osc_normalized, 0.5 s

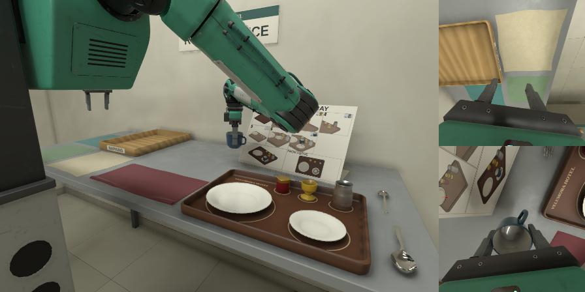R 572 -162 121, 1 0 -100, -89 -46 -1, 71. L 371 434 243, 6 24 -97, -96 26 0, 62. Base. Camera -258 -571 335, 84 49 -25, 50 -86 0

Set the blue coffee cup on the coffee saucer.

[-0.443, -0.462, 0.004, -0.007, -0.006, 0.051, -0.25, 0.000, 0.000, 0.000, 0.000, 0.000, 0.000, -0.13, 0.000, 0.000, 0.000]
